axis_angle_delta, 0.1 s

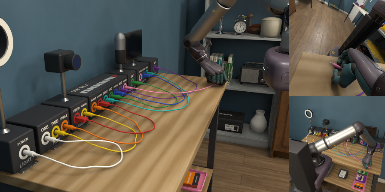R 343 -382 796, -8 -18 -98, -92 39 0, 10, tips 18 29 106, 18 65 108, 7 44 74, -10 40 66, -21 39 59. Base. Camera 184 998 1196, 33 -89 -32, -94 -35 0

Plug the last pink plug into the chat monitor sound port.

position: 0.0 0.0 -0.2; gripper: 0.8; thumb: 0.0 0.2 0.0; index: 0.0 -0.3 0.0; middle: 0.0 0.0 0.0; ring: 0.0 0.0 0.0; little: 0.0 0.0 0.0
base: 0.0 0.0 0.0
